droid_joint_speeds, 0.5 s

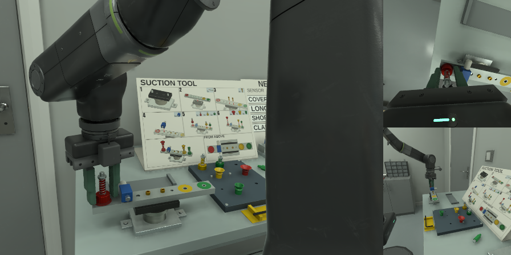R joints -31 25 89 0 66 -169, 479 172 86, 0 0 -100, 34 -94 0, 33. Torso joints 374. Base. Camera 18 194 364, 88 -38 -29, -37 -92 7

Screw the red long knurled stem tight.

[0.00, 0.00, 0.00, 0.00, 0.01, 1.02, 1.00, 0.000, 0.000, 0.000, 0.000]
